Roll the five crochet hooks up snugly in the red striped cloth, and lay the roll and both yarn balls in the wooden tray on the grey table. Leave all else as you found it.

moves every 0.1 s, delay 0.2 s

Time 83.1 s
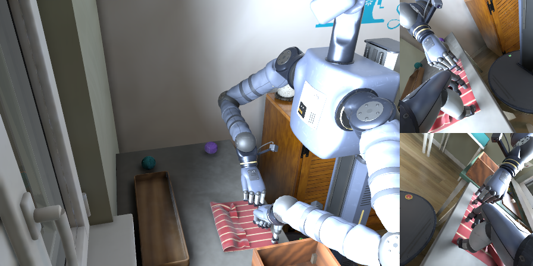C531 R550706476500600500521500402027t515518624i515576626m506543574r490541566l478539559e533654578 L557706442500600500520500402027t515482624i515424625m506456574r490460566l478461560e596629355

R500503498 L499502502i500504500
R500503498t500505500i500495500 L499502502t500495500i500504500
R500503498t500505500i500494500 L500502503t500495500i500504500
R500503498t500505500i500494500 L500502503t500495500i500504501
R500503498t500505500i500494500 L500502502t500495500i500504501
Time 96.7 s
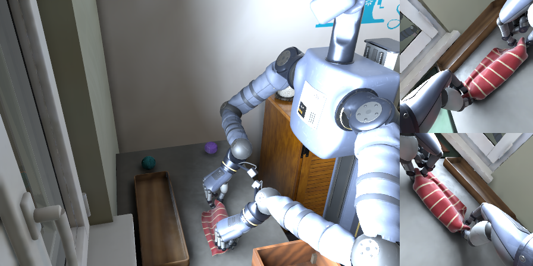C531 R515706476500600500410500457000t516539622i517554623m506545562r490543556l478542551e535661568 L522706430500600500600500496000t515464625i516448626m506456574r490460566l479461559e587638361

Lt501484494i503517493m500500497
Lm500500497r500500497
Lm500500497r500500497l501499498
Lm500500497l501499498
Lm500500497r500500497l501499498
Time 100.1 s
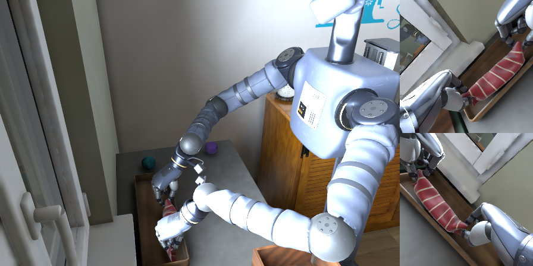C531 R471696466501600500411501455000t516540622i517554623m506545562r490543556l478542551e519650554 L479696420501600500600499497000t516463625i519449626m506455563r490457556l478458551e565632369

R485515497 L485515497
R491512498 L490512498
R496507500
hold
L500499500
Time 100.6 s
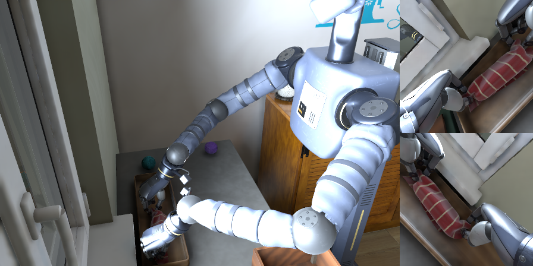C531 R462704464500600500411501455000t516540622i517554623m506545562r490543556l478542551e519650548 L469704419501600500600499497000t516463625i519449626m506455563r490457556l478458551e559634376

hold
hold
hold
hold
hold
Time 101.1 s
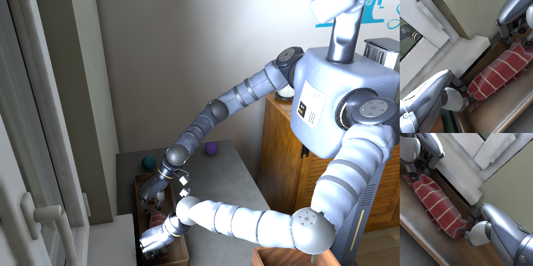C531 R461704464500600500411500455000t516540622i517554623m506545562r490543556l478542551e519650548 L469704418500600500600500497000t516463625i519449626m506455563r490457556l478458551e559635376

hold
hold
R500499500t500504499i500496499m500500501r500500501 Lt500487495i500512495m500500501l500500501
Rt500495501i499505501m500498503r500499504l500499501 L500499500t500498498i498499499m500501505r500502503
R500498500t499485502i498514502m500497507r500498508l501498506 Lt500511499i497484500m500502508r500503507l501502505
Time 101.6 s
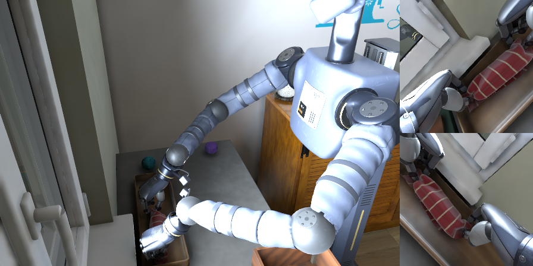C531 R461704464500600500410500455000t516540622i517554623m506545562r490543556l478542551e519650548 L469704418500600500600500497000t516463625i519449626m506455563r490457556l478458551e559635376

R500496500t500482502i499518502m500499510r500498505l501498505 L500497500t500515500i498479500m500500507r500502509l501503507
R500487500 L500489500t500516501i498480500m500500503r500501507
R500477500t500493501r500500502l500500502 L500479500t500508500i499490499m500500502l500501504
R499466503m500500502r500500502 L501470500i500497500m500500502
R498460509m500500502l500500502 L502463500
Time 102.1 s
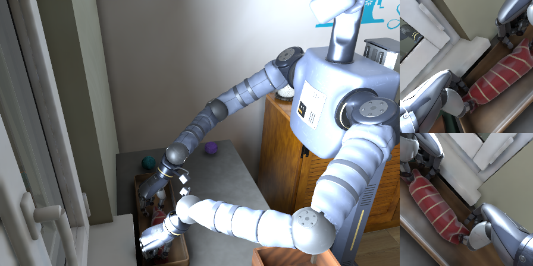C531 R461702464500600500410500455018t515524624i515571626m506543572r490541562l479539556e518649548 L469702419500600500600500497018t515476624i516430626m506456570r490460565l479461558e559634375

R495466528r500500502l500500502e494484527 L506455499m500500503
R492478547r500500502e500486542 L514452498e508476484
R489489560e507489549 L527454497
R488497564 L540460496
R489501565 L549468493
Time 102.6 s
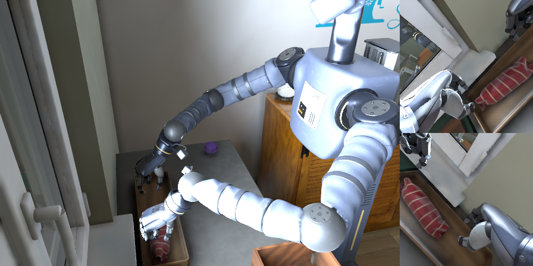C531 R459685475500600500410500456022t515521625i515573626m506543574r490541565l478539559e516642560 L472681418500600500600500497022t515479624i516427626m506457574r490460566l479461559e561625369

R489501564 L552474492
R488501563 L552477493
R489502561 L549478494
R490501556e516485530 L544480495e533484486
R491501549 L539483495
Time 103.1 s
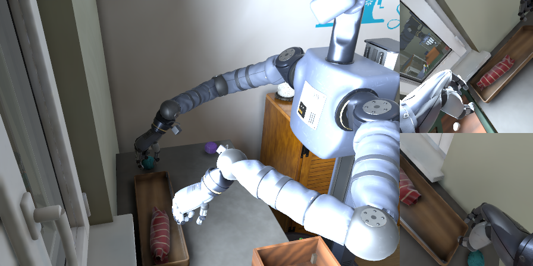C531 R453685510500600500411500455022t515521625i515573626m506543575r490541566l478539559e525637585 L497663415499600500600501497022t515479624i516427626m506457574r490460566l479461559e579616356

R492500540 L532486495500500499500
R494501531 L525489496
R496500518 L514494498
hold
hold
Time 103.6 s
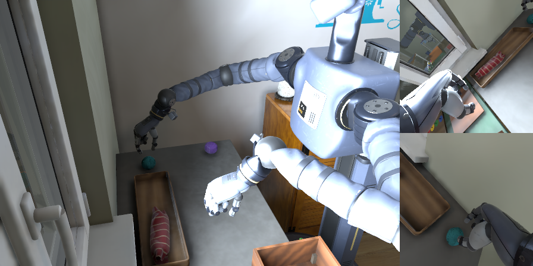C531 R448685535500600500411500455022t515521625i515573626m506543575r490541566l478539559e532631597 L516654412500600500600500497022t515479624i516427626m506457574r490460566l479461559e595610351

hold
hold
hold
R502511499t500492500i500507500
R502521499t500485500i500515500
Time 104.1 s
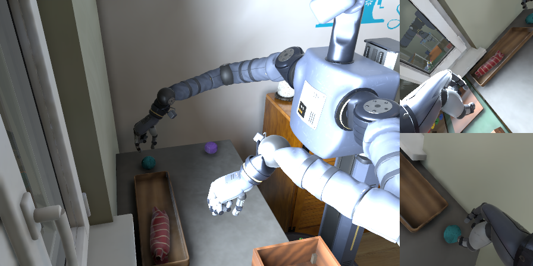C531 R448685536500600500410500455022t515521625i515573626m506543575r490541566l478539559e532631597 L517654412500600500600500497022t515479624i516427626m506457574r490460566l479461559e596610351

R502524499
R500521500
R500521500
R500519500
R500517500
